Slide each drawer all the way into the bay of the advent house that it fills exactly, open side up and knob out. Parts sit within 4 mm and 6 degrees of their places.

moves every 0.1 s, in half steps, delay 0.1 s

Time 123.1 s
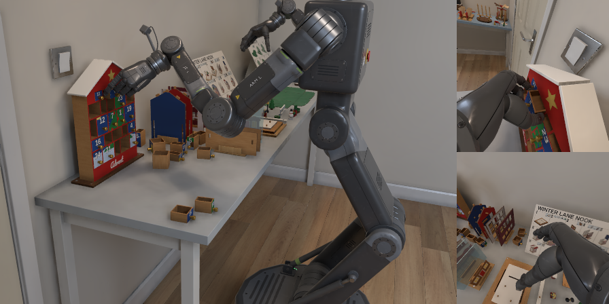C521 R532562730483587453406500534096t515488623i521606624m504606625r487607622l472604602e618565713 L416578580428565526533498594032t515484625i515420625m507455563r490457556l478458551e502585538

L504498496t500502500i500498500
L514500493t500505500i500497500m500501504r500502504l501502502
L527502489t500504500i500498500m500501506r500501503l500501503
L550508498i500501500m500500506r500502507l501502505
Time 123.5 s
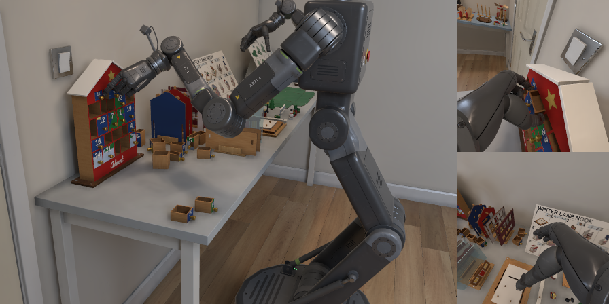C521 R532562730483587453406500534096t515488623i521606624m504606625r487607622l472604602e618565713 L417578580428564526533498594037t515488625i515417625m507456565r490458558l479459552e503586537

L567512513i500501500m500500506r500501505l500501504
L553512527m500500505r500500504e518516509
L519506531m500501504r500500502l500500502
L485502525r500500502
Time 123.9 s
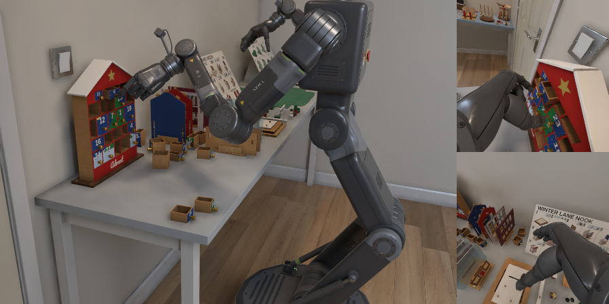C521 R532562730483587453406500534096t515488623i521606624m504606625r487607622l472604602e618565713 L427580583428564526533498594038t515489625i515417625m507456573r490459564l478460557e506589539

L467500518l500500502
L468498508r500500502
L478498505
L488498501l501500501
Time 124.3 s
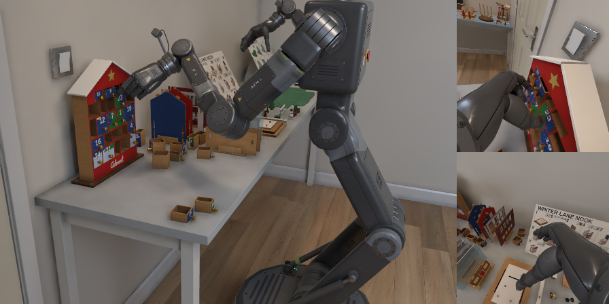C521 R532562730483587453406500534096t515488623i521606624m504606625r487607622l472604602e618565713 L422580587428564526533498595037t515489625i515417625m507457574r490459566l478460559e504587542

L498498498500502500500
L518498491498516494500
L537500486493534486500e509510446
L541504488487554477500e503504430
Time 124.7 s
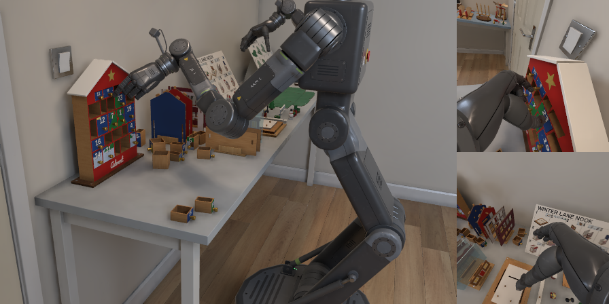C521 R532562730483586453406500534096t515488623i521606624m504606625r487607622l472604602e618565713 L423580587432567530539498592037t515489625i515417625m507457574r490459566l479461560e505588538

L538510496479570471500e498494428
L532514508473578471500e491484435
L529516515471578475500e485476447
L527518523467578478500e480470459
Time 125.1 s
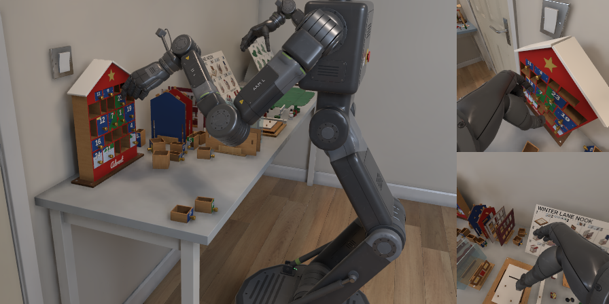C521 R532562730483587453406500534096t515488623i521606624m504606625r487607622l472604602e618565713 L432583588465583544577499564037t515489625i515417625m507457574r490459566l479461560e503585525

L527520527465580482500
L527522529463578488500
L527526531462578492500
L528526533462578498500
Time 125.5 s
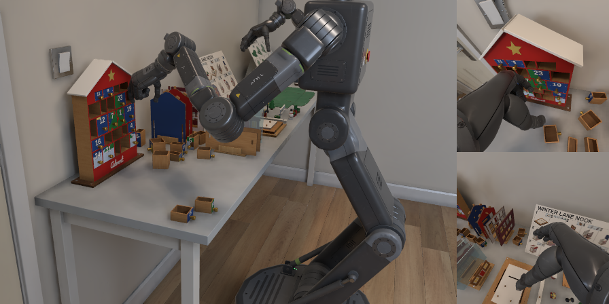C521 R532562730483587453406500534096t515488623i521606624m504606625r487607622l472604602e618565713 L438588593494594534598499520037t515489625i515417625m507457574r490459566l479461560e500581520

L528526535462578504500
L530528538463578512500
L530532538465578516500
L534534538467580520500
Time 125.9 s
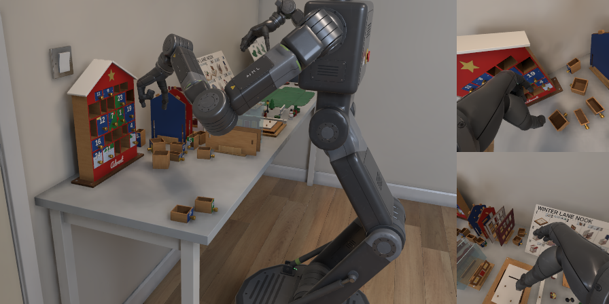C521 R532562730483587453406500534096t515488623i521606624m504606625r487607622l472604602e618565713 L445595600502600504591500459037t515489625i515417625m507457574r490459566l479461560e496575521

L534534538469578525500
L536536538473578529500
L536538540478578533500e498494492
L536540538484578535500
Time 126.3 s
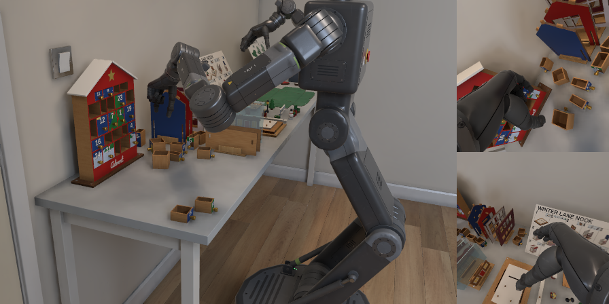C521 R532562730483587453406500534096t515488623i521606624m504606625r487607622l472604602e618565713 L450601607484598487561499421037t515489625i515417625m507457574r490459566l479461560e495574521

L538542536488578535500
L538550536492578538500
L536554536498574538500
L540568542502564532500
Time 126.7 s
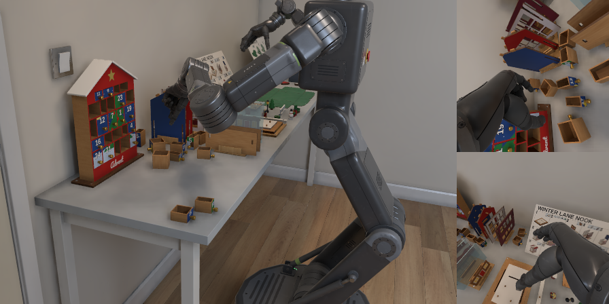C521 R532562730483587453406500534096t515488623i521606624m504606625r487607622l472604602e618565713 L458611616451587498504500400037t515489625i515417625m507457574r490459566l479461560e496574517

L538580544505548524500
L528580535503528514500
L517570521
L506540508
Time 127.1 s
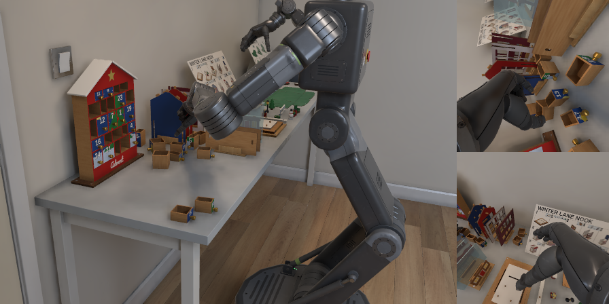C521 R532562730483587453406500534096t515488623i521606624m504606625r487607622l472604602e618565713 L464626625440578515475500403037t515489625i515417625m507457574r490459566l479461560e500580519

L502516502
hold
hold
hold
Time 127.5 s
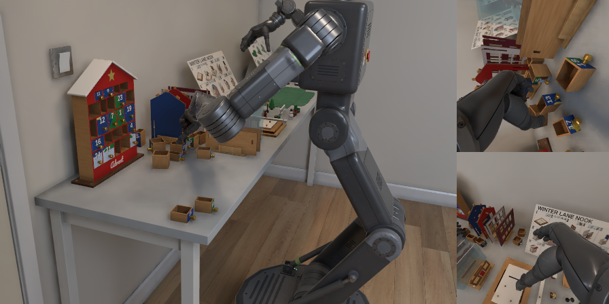C521 R532562730483587453406500534096t515488623i521606624m504606625r487607622l472604602e618565713 L464630626440579516475500403037t515489625i515417625m507457574r490459566l479461560e500581520

L498500496t500496500i500505500
L498504496
L498506496t500496500i500505500
L498506496t500496500i500505500
Li500505500
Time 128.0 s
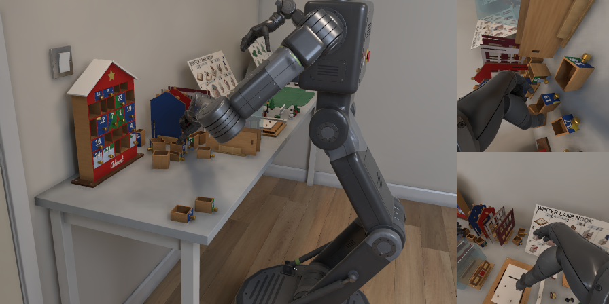C521 R532562730483587453406500534096t515488623i521606624m504606625r487607622l472604602e618565713 L464631626440579515475500403031t515485625i515423625m507457574r490459566l479461560e501581520

L500504498t500496500i500505500
L500512498t500496500i500505500
L500520498t500495500i500505500
L500522498t499495500i500505500
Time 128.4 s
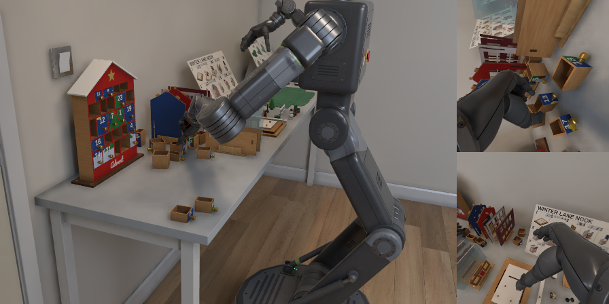C521 R532562730483587453406500534096t515488623i521606624m504606625r487607622l472604602e618565713 L464634626440579515475500403023t515481625i515429625m507457574r490459566l479461560e501582520

L500522498500500498500t499495500i500505500
L500518498t500495500i500506500
L500514500t500494500i500506500
Lt500499500i500502500
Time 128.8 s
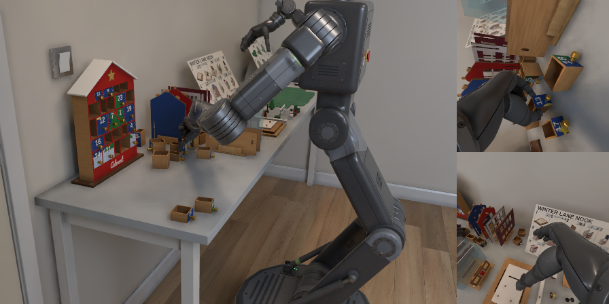C521 R532562730483587453406500534096t515488623i521606624m504606625r487607622l472604602e618565713 L464637626441579515475500403015t515476625i515434626m507457574r490459566l479461560e502583521

Lt501494498i501506498r500500499l500500499
L500500498t502488497i502511497m500500497r500500497l500500497
Lt502484496i503514495
Lm500500497r500500497l501500497
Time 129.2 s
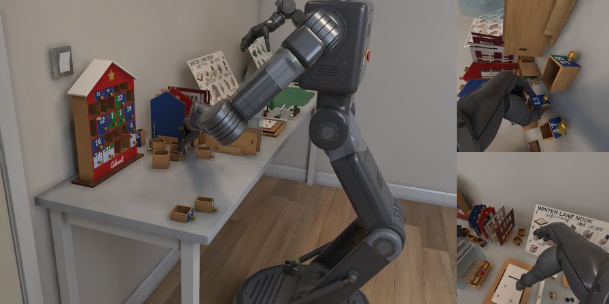C521 R532562730483587453406500534096t515488623i521606624m504606625r487607622l472604602e618565713 L464638626441579515475500403013t515474624i515436625m507457572r490459565l479460558e502583521

L500494496i502515495m500500497r500500497
L497466488t501484496i501514496m500500497r500500497l501499498
L489432475502498502500m500500497r500500497l500500498
L475408447502498504500
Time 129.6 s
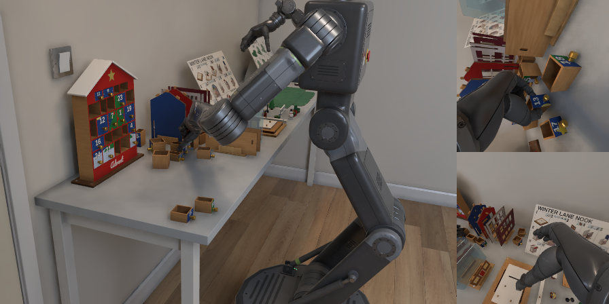C521 R532562730483587453406500534096t515488623i521606624m504606625r487607622l472604602e618565713 L464636625441579515475500403013t515474624i515436625m507457569r490459561l479460555e502582520

L464398418502498506500t502485496m500500497r500500497l500500498
L453402396502498506500
L449410387502496504500m500500497r500499498l500499498
L444416385500496504500
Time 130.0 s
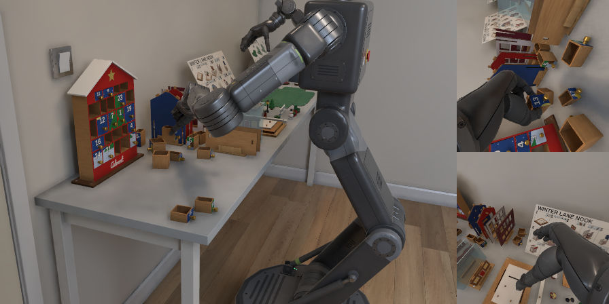C521 R532562730483587453406500534096t515488623i521606624m504606625r487607622l472604602e618565713 L457617611438577516476500403012t515473624i515436625m507456566r491460558l479460553e499571505

L443420389500498504500
L437422387500498504500t501485496m500499499r499499499l500499499
L431424389502496504500
L419428394502496504500
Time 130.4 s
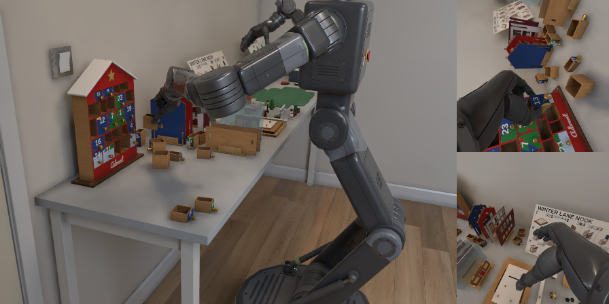C521 R532562730483587453406500534096t515488623i521606624m504606625r487607622l472604602e618565713 L444599585435575514479500402013t515473624i515436625m507456563r490458557l478459551e502550484

L412436410502496504500r500499499
L414456448502498504500
L427478484
L456494504500500502500
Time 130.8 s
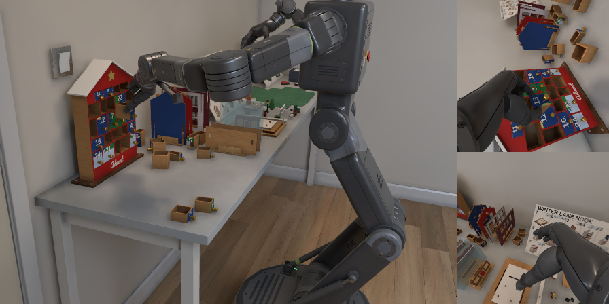C521 R532562730483587453406500534096t515488623i521606624m504606625r487607622l472604602e618565713 L427588570433572514481501402013t515473624i515436625m507456563r490457556l478458551e502545483

hold
hold
hold
hold
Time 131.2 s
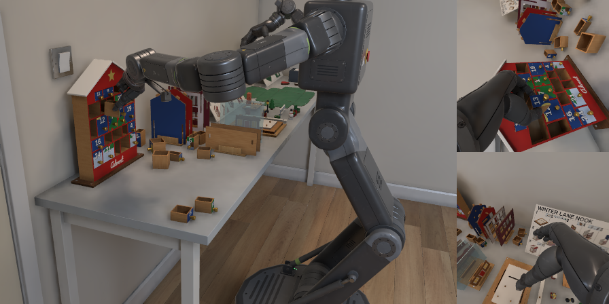C521 R532562730483587453406500534096t515488623i521606624m504606625r487607622l472604602e618565713 L423587571432572514481501402013t515473624i515436625m507456563r490457556l478458551e501546484

hold
L500500500
L498500500
hold
L500500500
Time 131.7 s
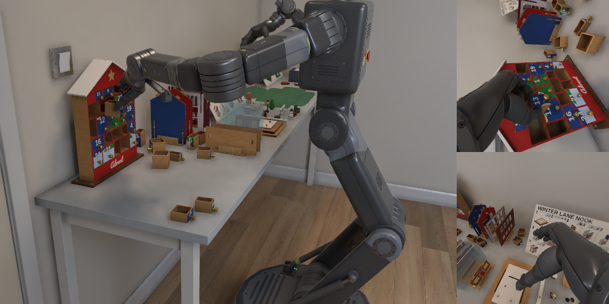C521 R532562730483587453406500534096t515488623i521606624m504606625r487607622l472604602e618565713 L423587571432572514481501402013t515473624i515436625m507456563r490457556l478458551e501546484

hold
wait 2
L498496502498500500500
L496492506498498500500
L492494506
